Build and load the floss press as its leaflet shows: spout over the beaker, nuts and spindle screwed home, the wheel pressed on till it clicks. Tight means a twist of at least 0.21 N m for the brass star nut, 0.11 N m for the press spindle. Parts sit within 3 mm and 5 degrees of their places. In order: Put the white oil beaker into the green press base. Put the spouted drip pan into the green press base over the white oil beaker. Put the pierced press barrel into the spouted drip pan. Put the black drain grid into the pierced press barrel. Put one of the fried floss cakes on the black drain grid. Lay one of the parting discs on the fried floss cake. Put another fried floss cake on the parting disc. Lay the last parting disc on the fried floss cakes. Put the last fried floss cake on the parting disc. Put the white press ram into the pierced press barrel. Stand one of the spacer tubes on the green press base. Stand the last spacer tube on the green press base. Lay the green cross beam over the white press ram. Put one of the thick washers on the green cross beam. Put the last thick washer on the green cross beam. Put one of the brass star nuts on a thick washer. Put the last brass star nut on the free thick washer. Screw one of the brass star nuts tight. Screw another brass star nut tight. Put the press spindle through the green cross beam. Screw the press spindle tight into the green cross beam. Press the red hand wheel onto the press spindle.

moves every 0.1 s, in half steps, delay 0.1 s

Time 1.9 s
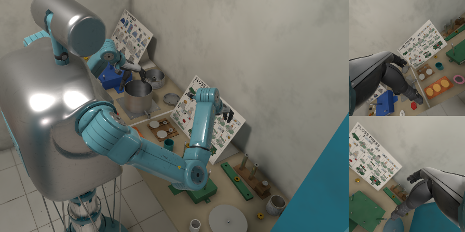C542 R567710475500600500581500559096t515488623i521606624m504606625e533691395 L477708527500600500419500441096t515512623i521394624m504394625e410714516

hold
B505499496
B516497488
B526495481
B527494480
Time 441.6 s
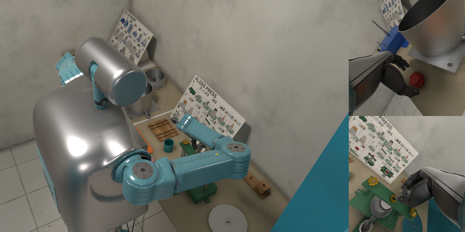C542 R555748477499600501584500554021t515528624i524562625m506565625e567676401 L444801585499600502517502401068t515495624i524412626m506412625e406697537

R500510500501500502500
R500510500
R500506500
R500504500
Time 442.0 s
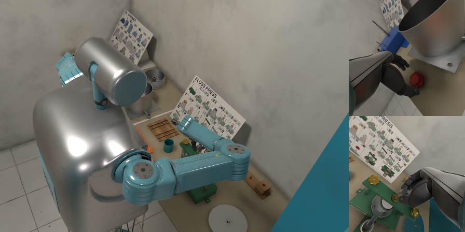C542 R555750477498600501584501554021t515528624i524562625m506565625e567678400 L444800585499600502517502401068t515495624i524412626m506412625e406697537

R500504500
hold
R500502500
R500502500
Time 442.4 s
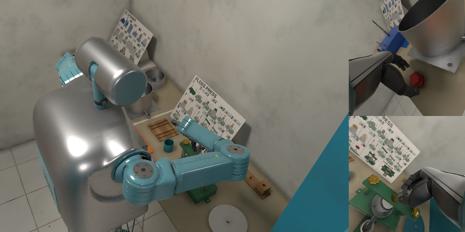C542 R555751477498600502584501554021t515528624i524562625m506565625e567679400 L444800585499600502517502401068t515495624i524412626m506412625e406697537

R500504500
R500508500
R500510500
R498510501
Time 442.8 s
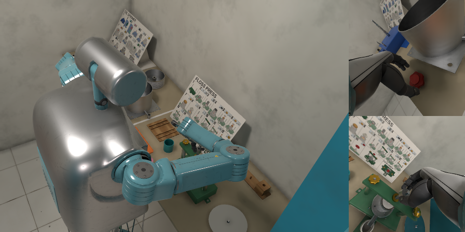C542 R555752477498600502584501554021t515528624i524562625m506565625e567679400 L444800585499600502517502401068t515495624i524412626m506412625e406697537

R500510500
R500510500
R500508500
R500508500
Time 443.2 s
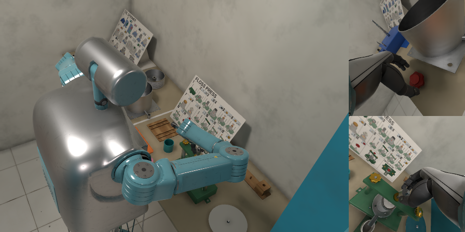C542 R555755477498600502584501554021t515528624i524562625m506565625e566681401 L444800585499600502517502401068t515495624i524412626m506412625e406697537

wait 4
R500502500t501515496i499493498m500492497
Rt500505499i500498499m500497499
Rt500499500i500501500m500501500
Rt500499500i500501500m500501500
Rt500499500i500502500m500502500
Rt500498500i500502500m500502500
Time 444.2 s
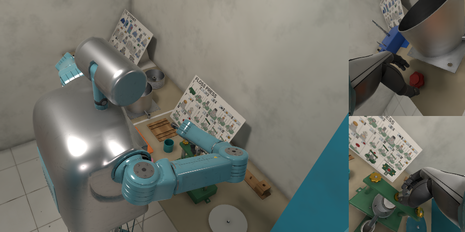C542 R555756477498600502584501554025t515525624i524563625m506567625e566682401 L444800585499600502517502401068t515495624i524412626m506412625e406697537

Rt500495500i500508500m500506500
Rt500489500i500514500m500511500
Rt500488500i500515500m500513500
Rm500508500
hold
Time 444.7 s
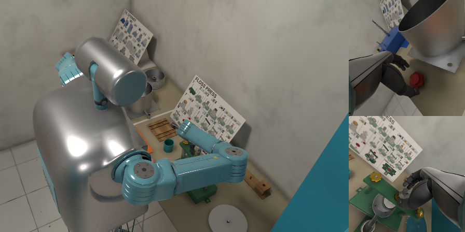C542 R555756477498600502584501554046t515516624i524577626m506578625e566682401 L444800585499600502517502401068t515495624i524412626m506412625e406697537

Rt501499500m500501500
hold
hold
R504500500
R531498506497500499500e502490499
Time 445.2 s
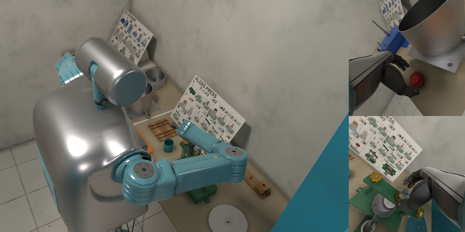C542 R555756477498600502584501554054t515512624i524581625m506581625e566682401 L444800585499600502517502401068t515495624i524412626m506412625e406697537

R555498510497500497500e503486501
R535498510498500496500
R506500508t499505500
R492500512t498510500
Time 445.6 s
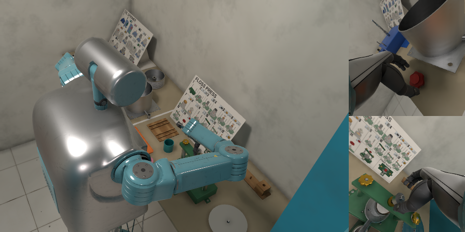C542 R561755478499600500584501554062t516504624i524581625m506581625e566680401 L444800584500600502517502401068t515495624i524412626m506412625e406698537

R492502517t499511500
R497502523500500500500t501512500
R503500525t503514500
R513500523t504516500
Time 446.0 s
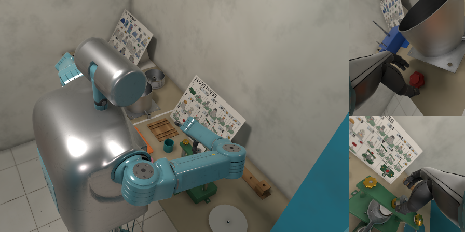C542 R560756481499600499584501554061t512505624i524581625m506581625e565681404 L444800584499600502517502401068t515495624i524412626m506412625e406697537

R523502518t503517500
R529502507t500516499
R526502495t496512499
R522502486t494505499
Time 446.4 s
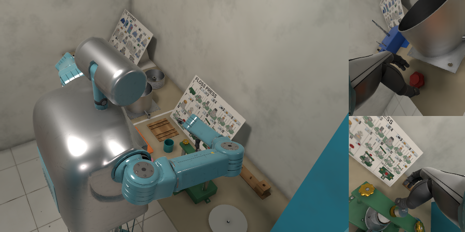C542 R563756484500600500584501554046t521520624i524581625m506581625e564681406 L444801585499600502517502401068t515495624i524412626m506412625e406697537

R515502480t493499500
R505504478t494495501
R496504477t494491501
R488504479t495488501
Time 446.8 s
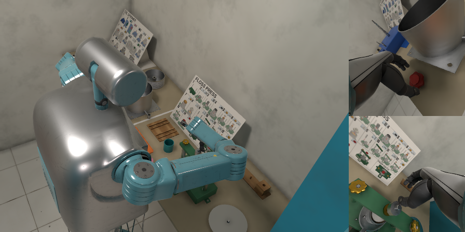C542 R566756481500600500584500554040t515526623i524581625m506581625e566681402 L444801585499600502517502401068t515495624i524412626m506412625e406697537

R479504483t497485501e502498495
R473504493t500483501e498498505
R470504502t503484501
R473502514t507487501
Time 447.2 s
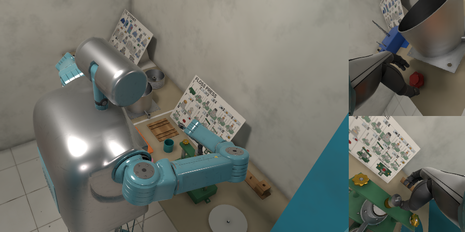C542 R563757478500600499584500554051t506515623i524581625m506581625e566681401 L444800584499600502517502401068t515495624i524412626m506412625e407697537

R479502521t510492501
R489500525t511498501
R500500524t509504501
R511502519t506507500
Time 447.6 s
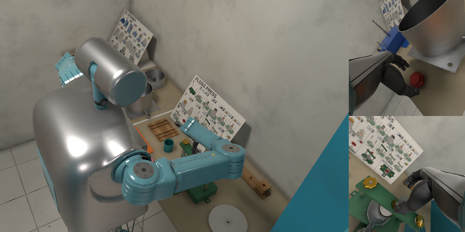C542 R560757481500600499584501554064t514502624i524581625m506581625e565682404 L444800585499600502517502401068t515495624i524412626m506412625e406697537

R517502512t503509500
R520502504t500510500
R523502496t497510500
R523502487t495510500
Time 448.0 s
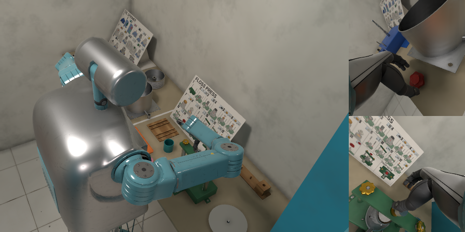C542 R563757484499600500584501554059t523507624i524581625m506581625e564682406 L444801585500600502517502401068t515495624i524412626m506412625e406697537

R521502479
R513504475t488504500
R502504471t486499500
R489506472t487493500e507496486
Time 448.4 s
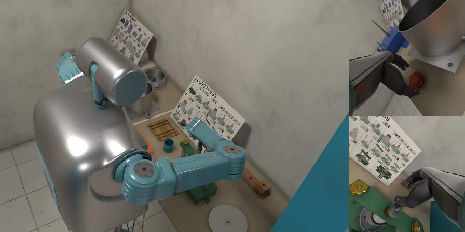C542 R566757482500600500585500553043t522524624i524581625m506581625e565682403 L444801585499600502517502401068t515495624i524412626m506412625e406697537

R478506481t489488500e502498495
R472506491t494484501e499500503
R470506501t499483501
R474504510t503486501
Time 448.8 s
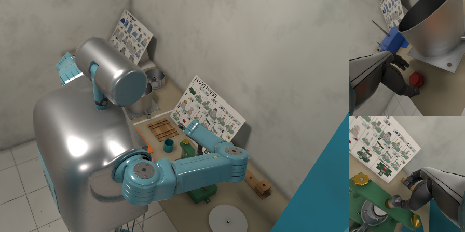C542 R563758478500600500584500554049t505517623i524581625m506581625e566681401 L444800584499600502517502401068t515495624i524412626m506412625e407697537

R480502518t506491501
R488500523t509496501
R498500525t511501501
R510500522t512506501
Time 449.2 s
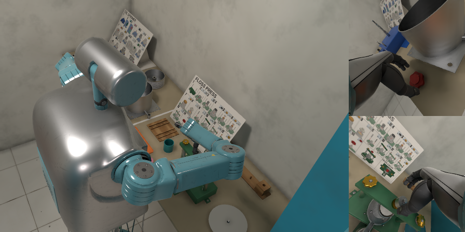C542 R560758481500600499584501554065t508501623i524581625m506581625e564682404 L444800584499600502517502401068t515495624i524412626m506412625e406697537

R518500516t510510501
R523502507t505512500
R525502497t500514500
R523502487t497513500
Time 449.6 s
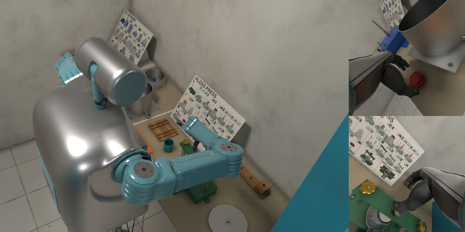C542 R563758484499600500584501554061t523506624i524581625m506581625e563683406 L444801585499600502517502401068t515495624i524412626m506412625e406697537

R520502482t495510500
R514502483t490506500
Rt488500500
Rt489496501
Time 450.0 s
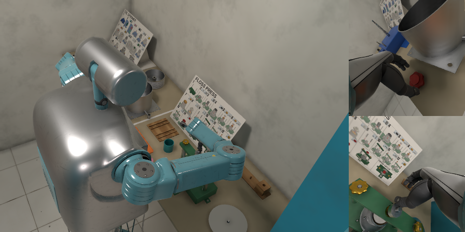C542 R566758482500600500584500554045t522521624i524581625m506581625e565683403 L444801585499600502517502401068t515495624i524412626m506412625e406697537

Rt491493501
Rt492491500
Rt494489500
Rt496488500
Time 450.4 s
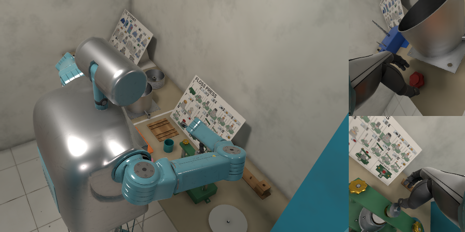C542 R566758482500600500584500554045t513521624i524581625m506581625e565683403 L444801585499600502517502401068t515495624i524412626m506412625e406697537

R496504495t499487500
R492504488t500486500
R487504482t502486500
R480504480t503485500e504496494
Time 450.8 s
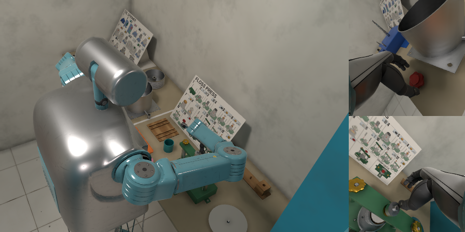C542 R567758481500600500584500554049t510517624i524581625m506581625e565683402 L444801585499600502517502401068t515495624i524412626m506412625e406697537

R474504486t506486501
R472502495t507489501
R474502505t509494501
R477502513t509499500
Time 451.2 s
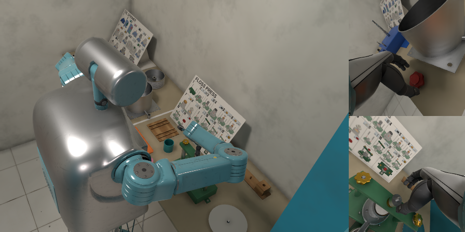C542 R563759478500600500584500554062t510504624i524581625m506581625e566682401 L444800584499600502517502401068t515495624i524412626m506412625e406697537

R486502517t507503500
R494502520t504506500
R503500521t502507500
R510500517t500508500
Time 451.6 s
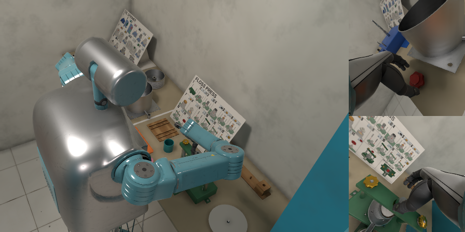C542 R560759481500600500584501554063t519503624i524581625m506581625e564684404 L444800585499600502517502401068t515495624i524412626m506412625e406697537

R518502511t499509500
R523502503t497509500
R524502496t495510500
R522502486t493508500
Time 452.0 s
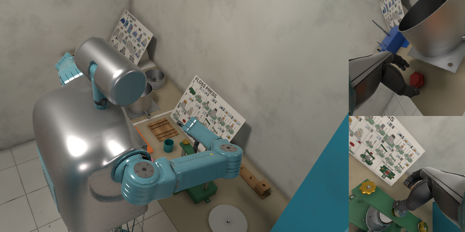C542 R563759485499600500584501554056t523510624i524581625m506581625e563684406 L444801585500600502517502401068t515495624i524412626m506412625e406697537

R519504478t491505500
R512504473t489501500e511492482
R498504472t488496500
R487506475t490491500
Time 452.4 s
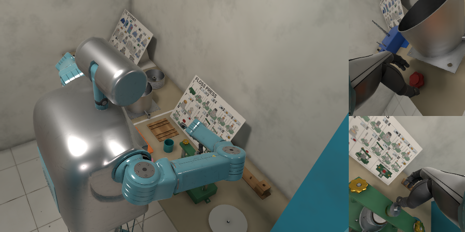C542 R566759481500600500585500553042t518524624i524581625m506581625e565683403 L444801585499600502517502401068t515495624i524412626m506412625e406697537

R477506482t493488501
R473506493t497486501
R472504502t501485501
R474504512t504488501
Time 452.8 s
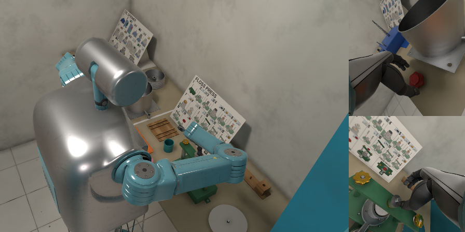C542 R563760478500600500584500554049t504517623i524581625m506581625e566683401 L444800584499600502517502401068t515495624i524412626m506412625e406697537

R480502518t508491501
R490502522t511497501
R500502524t513502501
R510500522t512507501
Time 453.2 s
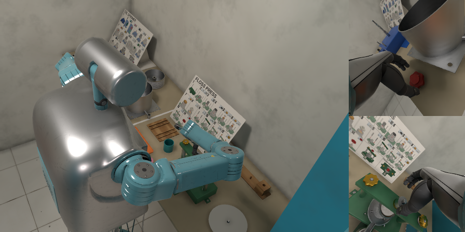C542 R560761481500600499584501554065t507501624i524581625m506581625e564684404 L444800584499600502517502401068t515495624i524412626m506412625e406697537

R518500516t509511501
R522502505t504513500
R524502496t500513500
R522502486t497512500
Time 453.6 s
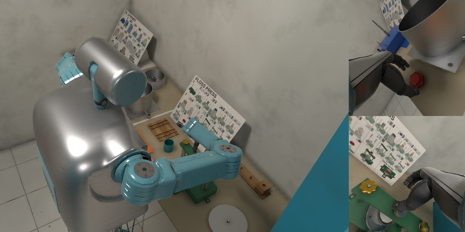C542 R563761484499600500584501554059t524507624i524581625m506581625e563685406 L444801585499600502517502401068t515495624i524412626m506412625e406697537

R520504480t496509500e509492485
R514504474t490509500
R509504472t487508500
R503506472t483506500
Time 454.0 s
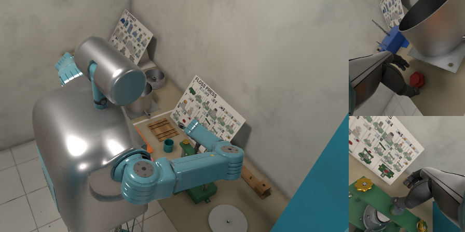C542 R564761482499600501584501554051t532515624i524581625m506581625e564684404 L444801585500600502517502401068t515495624i524412626m506412625e406697537

R498506472t480502500
R494508476t476500500
R491508484t475495500
R490508492t473491500
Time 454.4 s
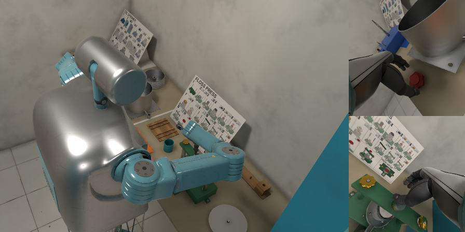C542 R561761481499600501585500553042t530524623i524581625m506581625e565684403 L444801585500600501517501401068t515495624i524412626m506412625e406697537

R487508491t473487499
R476508471t474484499
R467510456t473481498
R479508459t474479497e509498485
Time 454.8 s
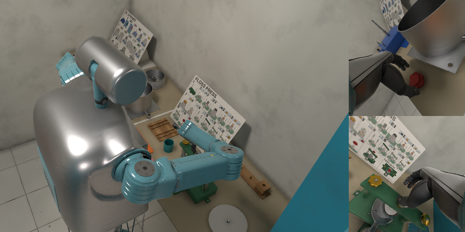C542 R557761480499600500585501553047t515519624i524581625m506581625e564685404 L444801585499600501517501401068t515495624i524412626m506412625e407697537

Rt496493499
Rt513502502
Rt517505503
R499500498t512505502
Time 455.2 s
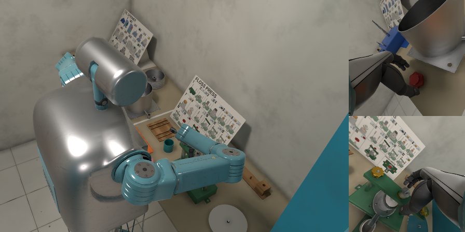C542 R555762476500600500584500554057t507509623i524581625m506581625e565685402 L444801585499600502517502401068t515495624i524412626m506412625e407697537

hold
hold
hold
R498498501t501503500i500496500m500497500
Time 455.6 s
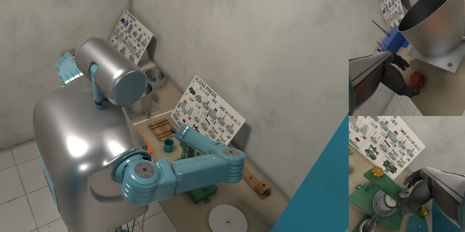C542 R555762476500600500584500554054t515512624i524581625m506581625e565685402 L444800585499600502517502401068t515495624i524412626m506412625e406697537

R498496501500496500500t500505500m500495500
R498496501500478500500t500501500i499500500m500499500
R500500500500458500500t500506500i499497500m500497500
R502500499500448500500t500501500i500498500e515482471
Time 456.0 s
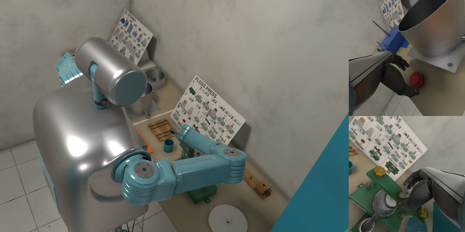C542 R555761476500600499578500563048t515515624i524578625m506578625e565684401 L444801585499600502517502401068t515495624i524412626m506412625e406697537

R502500499500446500500t500504500i500497500
R500500500502446499500t500499500i501500500e513474476
R500500500501450502500
R500498500501468502500t500499500
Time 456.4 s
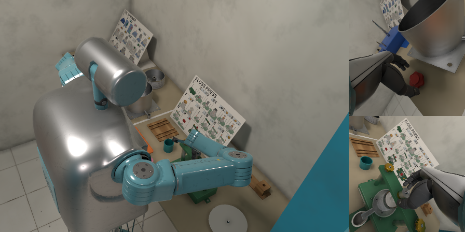C542 R555761476501600500547500588043t515518624i524576625m506576625e568680395 L444801585499600502517502401068t515495624i524412626m506412625e406698537

Rm500501500
Ri499500500
hold
Rt500503500i500497500m500497500
Rt500505500i500495500m500495500
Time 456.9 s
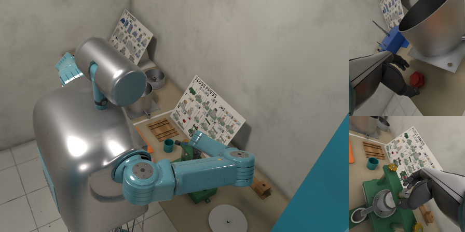C542 R555761476500600500539500592044t515517624i524576625m506577625e569678394 L444800585499600502517502401068t515495624i524412626m506412625e406697537

Rt500505500i500495500
Rt500504500i500495500m500495500
Rt500504500i500495500m500495500
Rt500504500i500495500m500495500
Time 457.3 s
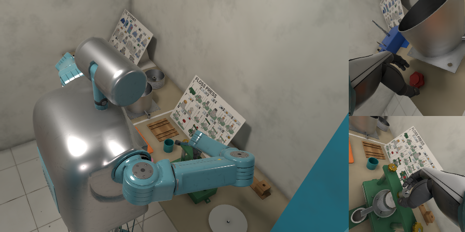C542 R555761476500600500539500592034t515522624i524571625m506571625e569678394 L444800585499600502517502401068t515495624i524412626m506412625e406697537

Rt500504500i500495500m500495500
Rt500505500i500495500m500495500
Rt500505500i500495500m501500500
Rt500499500i500494500m500501500
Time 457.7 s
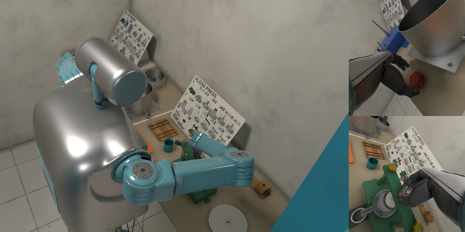C542 R555761476500600500539500592024t515526625i524565626m506566626e569678394 L444800585499600502517502401068t515495624i524412626m506412625e406697537

Rt501510497i499495498m500494498
Rt501519494i498492497m499489496
R500500500500504500500t502522493i498491496m499489496
R500500500500522500500
R500500500500544500500t502520494i499490497
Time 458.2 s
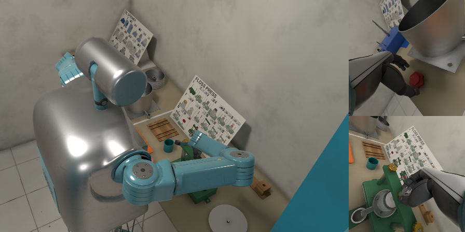C542 R555761476500600500540500592021t515528624i524563625m506565625e569678394 L444800585499600502517502401068t515495624i524412626m506412625e406697537

R500500500500554500500
R500500500500556500500e485518531
R500500500499556498500 Le503494503
R499500498499552498500m500489496
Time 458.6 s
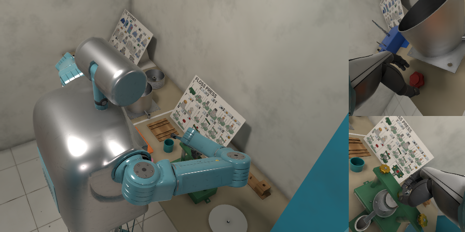C542 R555761477500600500570500572021t515528624i525563625m506565625e567683398 L444801585499600502517502401068t515495624i524412626m506412625e406698537

R499500498500532500500
R499500498498512501500t502522492i497489496m500488495
Rt502525491i497487495m500487494
Rt502527490i497486495m500485494
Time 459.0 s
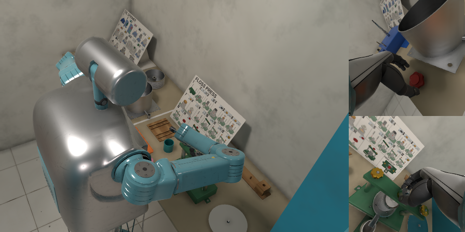C542 R555761477500600500585500552020t515529624i524563625m506565625e564685403 L444800585500600502517502401068t515495624i524412626m506412625e407697538

R499498498500502500500
R499498498500516500500
R499500498500532500500
R499500498500542500500
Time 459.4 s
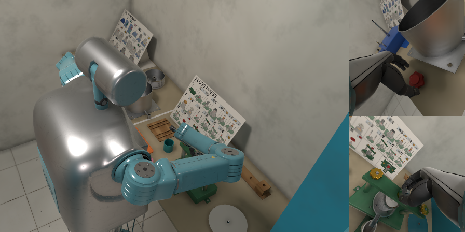C542 R555761477500600500588500547020t515529624i524563625m507565625e564686404 L444801585499600502517502401068t515495624i524412626m506412625e407697538

R499500498500544500500
R499498498500544500500e478512530
R497498499498540501500
R497498499498526501500
